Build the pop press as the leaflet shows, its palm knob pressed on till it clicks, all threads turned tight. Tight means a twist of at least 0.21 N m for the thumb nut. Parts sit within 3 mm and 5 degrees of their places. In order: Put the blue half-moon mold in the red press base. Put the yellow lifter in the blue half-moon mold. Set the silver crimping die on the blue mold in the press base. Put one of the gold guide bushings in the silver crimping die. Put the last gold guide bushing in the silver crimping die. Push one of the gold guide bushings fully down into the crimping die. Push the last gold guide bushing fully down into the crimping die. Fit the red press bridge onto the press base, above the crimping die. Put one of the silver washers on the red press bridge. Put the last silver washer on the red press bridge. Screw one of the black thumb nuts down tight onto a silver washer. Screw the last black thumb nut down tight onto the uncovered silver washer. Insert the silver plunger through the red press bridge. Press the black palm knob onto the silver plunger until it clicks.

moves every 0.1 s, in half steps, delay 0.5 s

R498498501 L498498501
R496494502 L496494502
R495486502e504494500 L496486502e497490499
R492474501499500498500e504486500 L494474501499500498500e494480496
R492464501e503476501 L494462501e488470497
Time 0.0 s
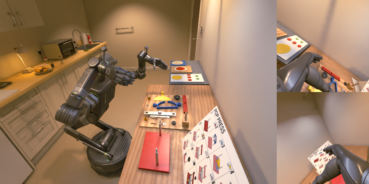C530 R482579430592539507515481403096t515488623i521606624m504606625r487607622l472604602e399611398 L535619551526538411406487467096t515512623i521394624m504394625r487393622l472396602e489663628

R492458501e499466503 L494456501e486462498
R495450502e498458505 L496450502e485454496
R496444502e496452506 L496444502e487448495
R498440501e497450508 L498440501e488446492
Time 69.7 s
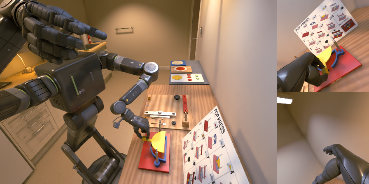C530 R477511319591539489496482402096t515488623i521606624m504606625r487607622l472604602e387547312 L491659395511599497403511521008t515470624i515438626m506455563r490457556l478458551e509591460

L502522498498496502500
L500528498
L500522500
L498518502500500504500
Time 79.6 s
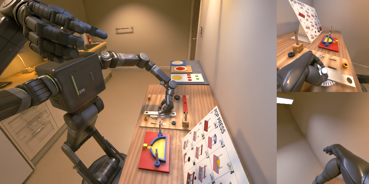C530 R478511320591539489496481402096t515488623i521606624m504606625r487607622l472604602e388547312 L522672466433571478469500595008t515470624i516437625m507457571r490460563l479461557e497595533

L498490500e494504506
L498480500e490502512
L498464500m500499498r500499499l500499499e491488516
L498452498
L500446498
L500452500m500499499r499499499l500499499
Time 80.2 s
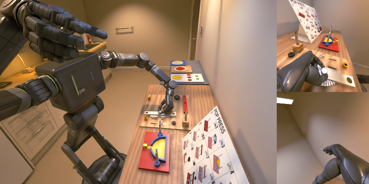C530 R478511320591539489496481402096t515488623i521606624m504606625r487607622l472604602e388547312 L522672466433571478469500595008t515469624i515437625m507457566r490460559l479460553e497595533

L500468500
L498484500
hold
hold
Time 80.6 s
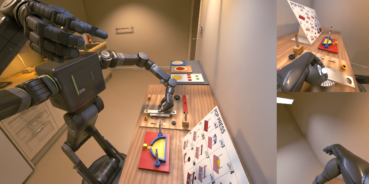C530 R478511320591539489496481402096t515488623i521606624m504606625r487607622l472604602e388547312 L522667466433571478469499595008t515469624i515437625m507456563r490459557l478459552e495593536

L498480498500492500500
L496462496500482500500
L494442488500472500500
L491434478500466500500
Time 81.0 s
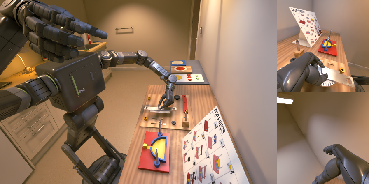C530 R478511320591539489496481402096t515488623i521606624m504606625r487607622l472604602e388547312 L523660466433571478469500595009t515469624i515437625m507455562r490458556l478458551e495590538

L489432464498462500500
L488438455498462500500
L486444445500460500500
L486450441500460500500
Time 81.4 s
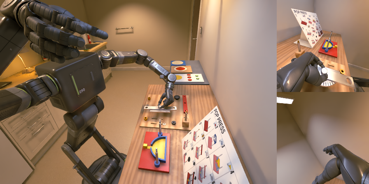C530 R478511320591539489496481402096t515488623i521606624m504606625r487607622l472604602e388547312 L523658465434571475464499593009t514469624i515437625m507455562r490458556l478458551e493588541

L486458437500462500500
L486464437500462500500
L488470445500468500500
L490476456498474502500
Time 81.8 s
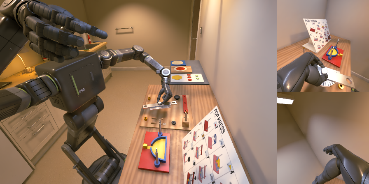C530 R478511320591539489496481402096t515488623i521606624m504606625r487607622l472604602e388547312 L521646459442570459442500582009t514469624i515437625m507455562r490458556l478458551e487581548

L491482464498480502500
L489484466498480502500
L489484464500480500500
L489484462500478500500
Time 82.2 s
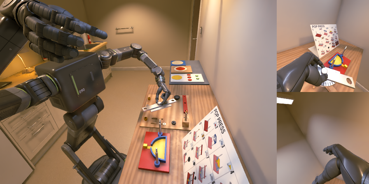C530 R478511320591539489496481402096t515488623i521606624m504606625r487607622l472604602e388547312 L519638446455571446423499564009t514469624i515437625m507455562r490458556l478458551e484578551

L492486458500478500500
L492484456500476500500
L488484443500470500500
L485482433498462500500
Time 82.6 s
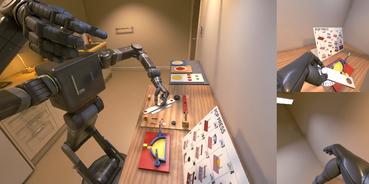C530 R478511320591539489496481402096t515488623i521606624m504606625r487607622l472604602e388547312 L518634438463570439414499552009t514469624i515437625m507455562r490458556l478458551e486578549

L483482423498458500500e553558422
L483482421498458500500e556562402
L483486421498460498500e555562384
L483490423500460500500e545564368
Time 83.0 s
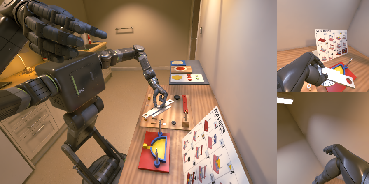C530 R478511320591539489496481402096t515488623i521606624m504606625r487607622l472604602e388547312 L516632430472570435408499539009t514469624i515436625m507455562r490458556l478458551e490581546

L483494423500460500500e536560357
L481498423500460500500e524556351
L483508431500462498500e509550360
L484514441500468498500e497542380
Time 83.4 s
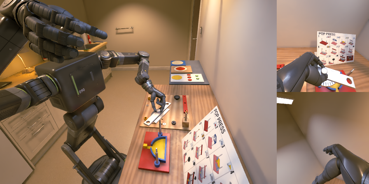C530 R478511320591539489496481402096t515488623i521606624m504606625r487607622l472604602e388547312 L514629415490570429401499513009t514469624i515437625m507455562r490458556l478458551e499592531

L489526466500478500500e489532426
L493532486500488500500e489524468
L498522502
Lt504484495r500499500
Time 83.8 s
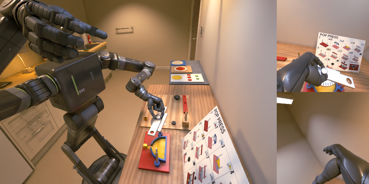C530 R478511320591539489496482402096t515488623i521606624m504606625r487607622l472604602e388547312 L511629400509569428401499486009t514469624i515436625m507455562r490458556l478458551e507604504

L500498504
hold
R498498502
hold
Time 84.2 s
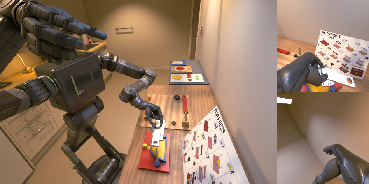C530 R477511319591539489496482402096t515488623i521606624m504606625r487607622l472604602e388547312 L510634391521569431405499470009t514469624i515437625m507455562r490458556l478458551e505611488

L498496504
L498496506
hold
hold
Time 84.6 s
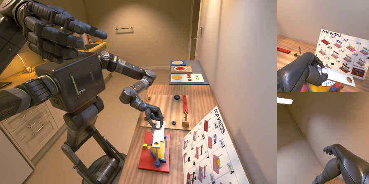C530 R478511320591539489496482402096t515488623i521606624m504606625r487607622l472604602e388547312 L510635391522569431405499470009t515469624i515437625m507455562r490457556l478458551e505612488

L500496504
hold
hold
L498502504500502498500
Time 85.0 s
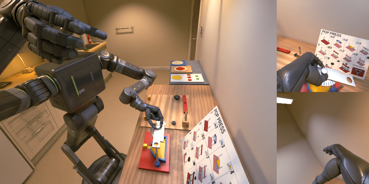C530 R478511320591539489496482402096t515488623i521606624m504606625r487607622l472604602e388547312 L510635391521569431405499470009t515469624i515437625m507455562r490457556l478458551e505612488

L498512502500504496500
L500520502
L500520502500502498500
L500514504
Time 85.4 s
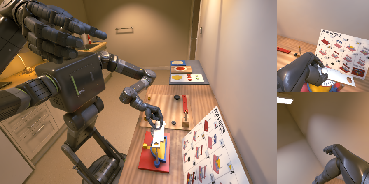C530 R478511320591539489496482402096t515488623i521606624m504606625r487607622l472604602e388547312 L510635391521569431405499470009t516469624i515437625m507455562r490457556l478458551e505612488

hold
hold
hold
L498518502
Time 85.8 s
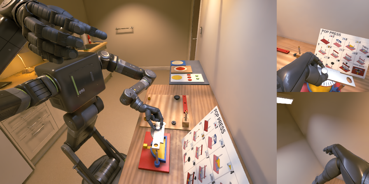C530 R478511320591539489496482402096t515488623i521606624m504606625r487607622l472604602e388547312 L510638391521569431404501472009t516469624i515437625m507455562r490457556l478458551e504613489

L498540502t501484495e492512502
L498560502e488520504
L500562502498500498500e486520503
L498568504e482524505
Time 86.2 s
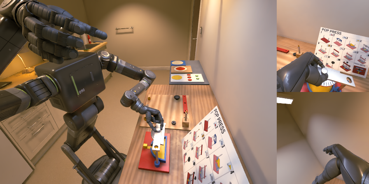C530 R478511320591539489496482402096t515488623i521606624m504606625r487607622l472604602e388547312 L510640391521569431404501472009t516469624i515437625m507455562r490457556l478458551e504614490

L498562504e484522503
L498552504e486520501
L498540504500500498500e488516500
L498520502e494508500
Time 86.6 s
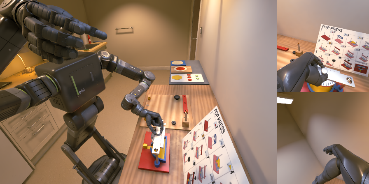C530 R478511320591539489496482402096t515488623i521606624m504606625r487607622l472604602e388547312 L510647391521569431404501472009t514469624i515436625m507455562r490457556l478458551e503616490

hold
hold
hold
L500504504498498504500
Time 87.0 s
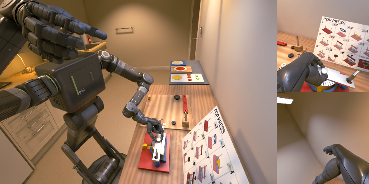C530 R478511320591539489496482402096t515488623i521606624m504606625r487607622l472604602e388547312 L510660391522569431404502472009t514469624i515436625m507455562r490457556l478458551e499620491

L500510504496496506500
L500514504496496506500
L500508502496496504500e488514504
L500504502t504484495
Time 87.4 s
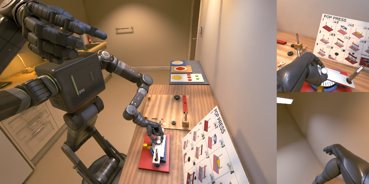C530 R478511320591539489496482402096t515488623i521606624m504606625r487607622l472604602e388547312 L510663391522569431404503472009t514469624i515436625m507455562r490457556l478458551e498622491

hold
hold
hold
hold
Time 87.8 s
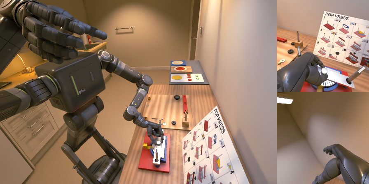C530 R478511320591539489496482402096t515488623i521606624m504606625r487607622l472604602e388547312 L510665391522568430405499470009t514469624i515436625m507455562r490457556l478458551e498623491

L500496504500502500500
hold
hold
L498496502
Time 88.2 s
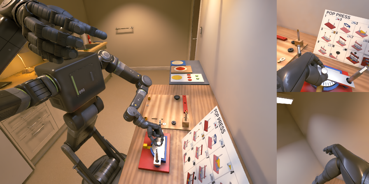C530 R478511320591539489496482402096t515488623i521606624m504606625r487607622l472604602e388547312 L510666391522568430405498469009t515469624i515436625m507455562r490457556l478458551e496624491

hold
hold
L498500502t501492498i501508498
L498502502t499500500i500501500
Lt500501500i500499500
